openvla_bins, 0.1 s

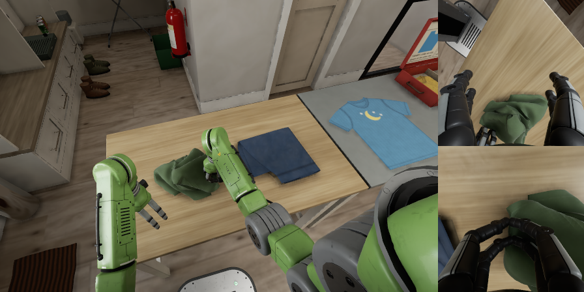R -12 129 879, 0 59 81, -97 20 -15, 0, tips 19 -8 145, 18 3 143, -18 6 144, -18 -3 143. L -252 213 710, 0 59 81, -81 -47 34, 126, tips 18 74 147, 18 -74 147, -18 -74 147, -18 74 147. Base. Camera 1650, 0 -59 -81

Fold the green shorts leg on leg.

128 124 122 128 128 128 0 128 128 128 128 128 128 128 128 128 128 128 128 128 128 128 128 128 128 255 128 128 128 128 128 128 128 128 128 128 128 128 128 128 128
